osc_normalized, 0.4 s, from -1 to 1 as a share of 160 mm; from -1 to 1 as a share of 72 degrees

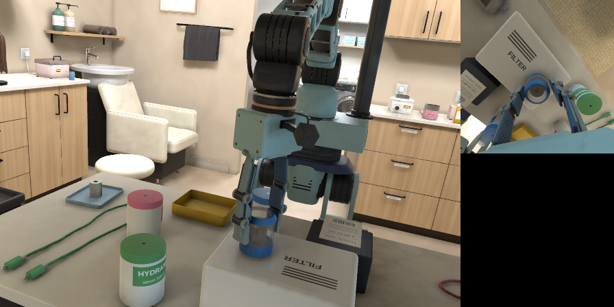R 697 22 1003, -1 0 -100, 90 -44 0, 63. Base. Camera 1230 146 1275, -91 -31 -28, -35 93 9

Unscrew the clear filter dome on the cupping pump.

[0.000, -0.001, -0.005, 0.000, 0.000, -0.002, 0.67, 0.000, 0.000, 0.000]
